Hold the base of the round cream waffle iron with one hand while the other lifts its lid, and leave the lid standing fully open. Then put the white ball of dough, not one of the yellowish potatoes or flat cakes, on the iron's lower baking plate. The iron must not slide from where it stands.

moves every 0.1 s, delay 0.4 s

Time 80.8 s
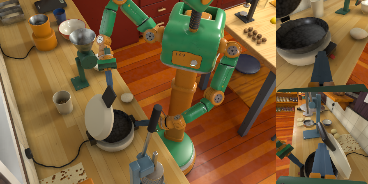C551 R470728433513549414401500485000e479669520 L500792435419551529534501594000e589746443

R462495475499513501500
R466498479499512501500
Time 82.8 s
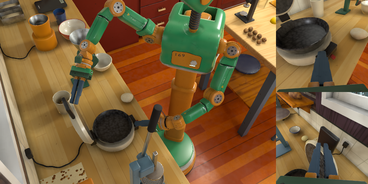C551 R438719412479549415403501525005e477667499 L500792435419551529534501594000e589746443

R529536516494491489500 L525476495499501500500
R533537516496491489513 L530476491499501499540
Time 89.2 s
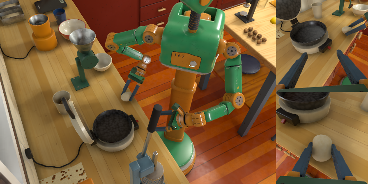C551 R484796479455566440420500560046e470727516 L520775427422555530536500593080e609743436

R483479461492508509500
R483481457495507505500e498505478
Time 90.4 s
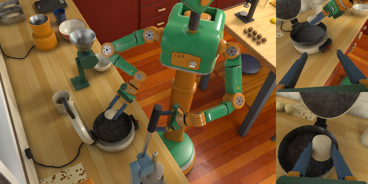C551 R467776435440562449433496574046e467726498 L520775427422555530536500593080e610743436

R503515496504498494500
R502518499502499497500
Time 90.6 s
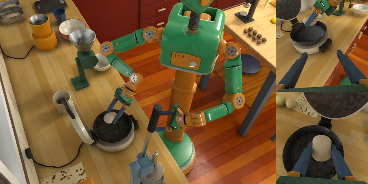C551 R467776429450574455431497573046e466723495 L520775427422555530536500593080e610743436

R502516501
R502513501
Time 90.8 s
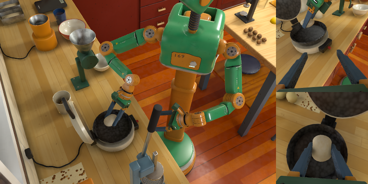C551 R468778427458581459430499571046e466722494 L520775427422555530536500593080e610743436

R502509501
R502504501
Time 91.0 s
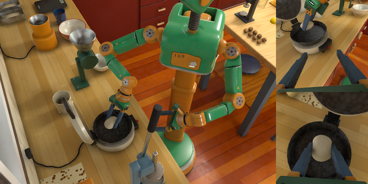C551 R468781426461583461429500571046e467723493 L520775427422555530536500593080e610743436

hold
R501500500
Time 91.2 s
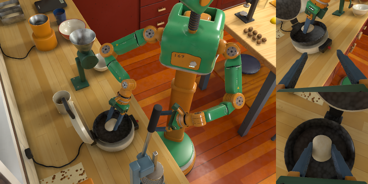C551 R468784426462584461429500570046e467724493 L520775427422555530536500593080e610743436

hold
hold
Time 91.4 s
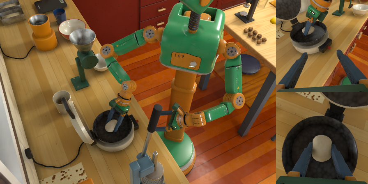C551 R468787426462584461429500570046e468725493 L520775427422555530536500593080e610743436

R501499501500500500528
hold
hold
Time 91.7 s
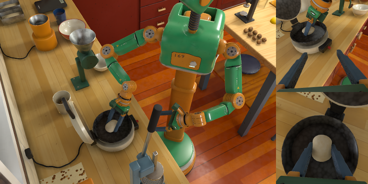C551 R468787426462584461429500570046e468725493 L520775427422555530536500593080e610743436

hold
hold
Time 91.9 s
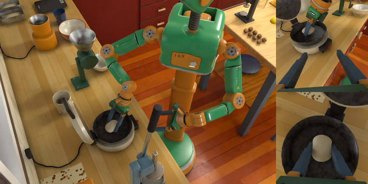C551 R468787426462584461429500570056e468725493 L520775427422555530536500593080e610743436

R503496502
R504492504500500500503
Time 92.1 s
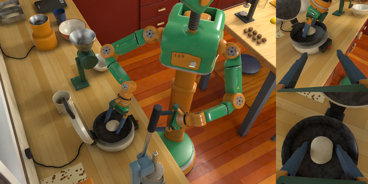C551 R468787426462584461429500570074e468725493 L520775427422555530536500593080e610743436

R506486505
R507479507
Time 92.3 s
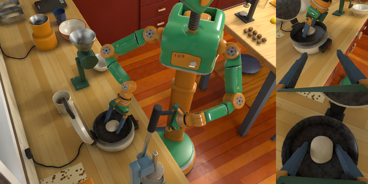C551 R468787426462584461429500570074e468725493 L520775427422555530536500593080e610743436

R508472508
R509466509500500500503
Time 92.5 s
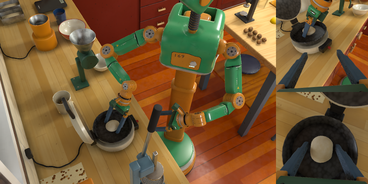C551 R469786427462584461429500570076e467725493 L520775427422555530536500593080e610743436

R509460508
R509456507
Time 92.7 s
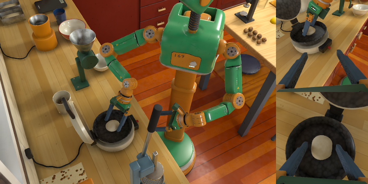C551 R470781428462584461429500570077e466723494 L520775427422555530536500593080e610743436

R508458506
R507464505
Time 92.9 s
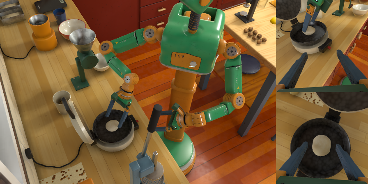C551 R471776429462584461429501570080e466722494 L520775427422555530536500593080e610743436

R505474504
R504483503501500501500
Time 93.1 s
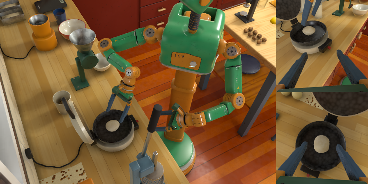C551 R473767431462584461429501570080e465719495 L520775427422555530536500593080e610743436

R502491501
hold
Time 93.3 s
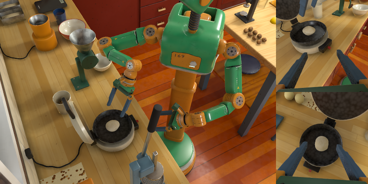C551 R475758432462584461429501570080e464716494 L520775427422555530536500593080e610743436

hold
hold
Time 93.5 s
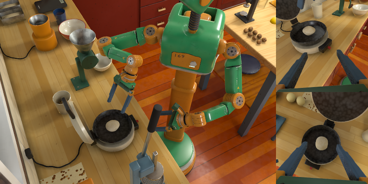C551 R476752433462584461429500570080e464714491 L520775427422555530536500593080e610743436

hold
hold
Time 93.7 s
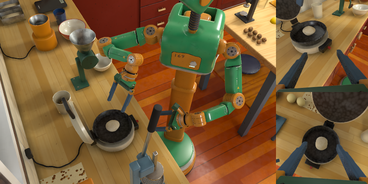C551 R476751433462584461429500570080e464714491 L520775427422555530536500593080e610743436

hold
hold
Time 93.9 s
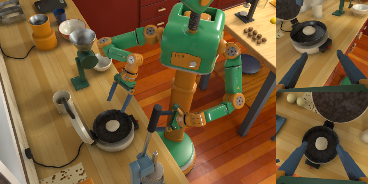C551 R476751433462584461429500570080e464714491 L520775427422555530536500593080e610743436

hold
hold
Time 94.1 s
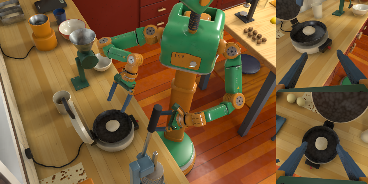C551 R476751433462584461429500570080e464714491 L520775427422555530536500593080e610743436

hold
hold
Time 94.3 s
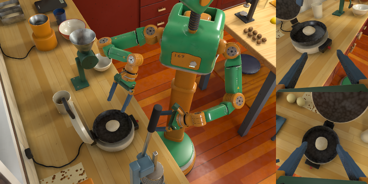C551 R476751433462584461429500570080e464714491 L520775427422555530536500593080e610743436

hold
hold
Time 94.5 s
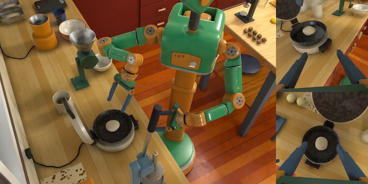C551 R476751433462584461429500570080e464714491 L520775427422555530536500593080e610743436

done
